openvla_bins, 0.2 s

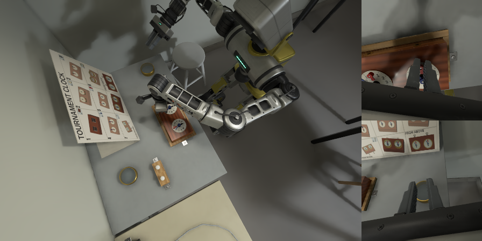R -154 -372 793, -66 65 36, -60 -75 26, 19. L -84 -58 771, -2 33 94, -5 -94 33, 8. Base. Camera 1578, 2 -34 -94

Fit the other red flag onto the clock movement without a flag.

128 128 128 128 128 128 45 128 129 130 128 128 128 1 128 128 128
